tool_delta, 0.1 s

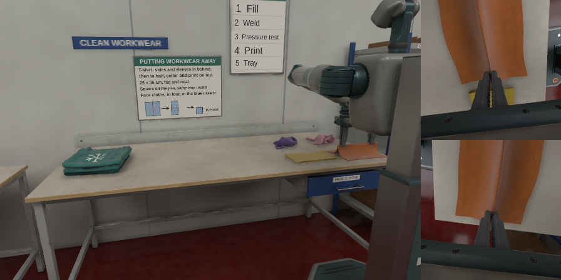R 976 415 1522, 0 100 1, -21 -1 98, 5. L 782 415 1481, 0 100 0, 21 0 -98, 5. Base. Camera 1285, 0 24 97, 100 2 0

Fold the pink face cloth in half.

R499487471505499500501 L500513471495499501501 B500500500
